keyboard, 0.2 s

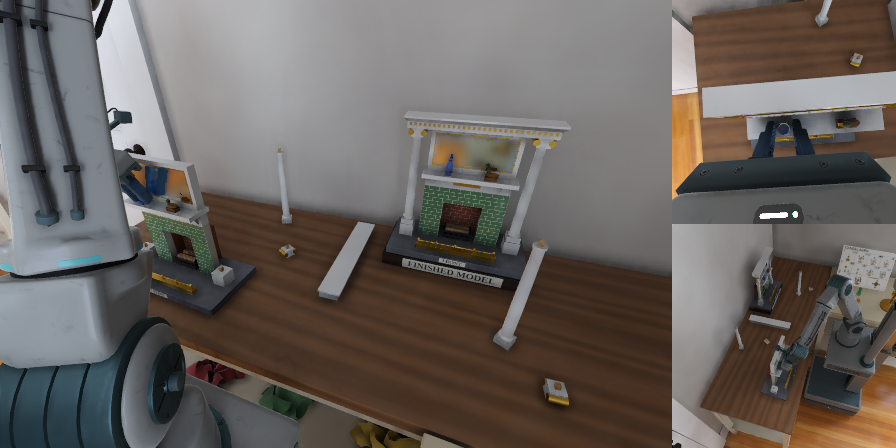R -434 309 633, 17 91 37, 92 -1 -40, 24. Base. Camera 525, -1 52 85, 100 2 0

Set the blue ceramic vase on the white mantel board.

> r1
